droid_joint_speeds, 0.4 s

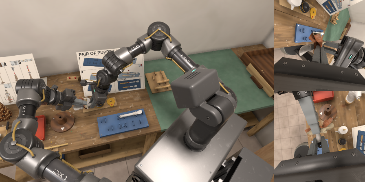R joints 105 11 -105 99 -51 0 -61, 546 38 229, 21 41 -89, 88 -47 -1, 13. L joints 91 20 -87 64 -77 46 113, 564 70 253, -37 -67 -65, -30 -58 76, 2. Torso joints 739. Base. Camera 49 292 1047, 38 -47 -80, -73 -68 5

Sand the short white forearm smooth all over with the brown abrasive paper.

[0.00, 0.00, 0.00, 0.00, 0.00, 0.00, 0.00, 1.00, -0.03, 0.04, 0.06, 0.09, 0.01, -0.05, 0.05, 1.00, 0.000, 0.000, 0.000, 0.000]
